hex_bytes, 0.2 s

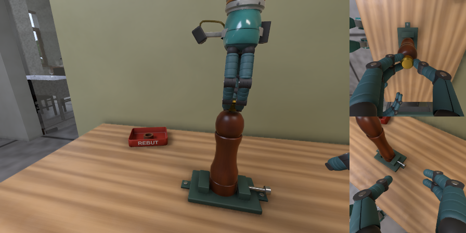R 262 130 202, -27 75 60, 91 0 41, 66, tips 0 -42 146, 12 41 146, -12 41 146. L 112 74 305, -1 100 -1, 28 1 96, 17, tips 0 18 145, 12 -16 146, -12 -16 146. Base. Head 20 19. Camera 293, 0 33 94, 100 0 0

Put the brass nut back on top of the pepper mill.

8008008008008008007978008008008008008008008008007ED8058047FF805D46FC2800800800800800800800800800800800800800800
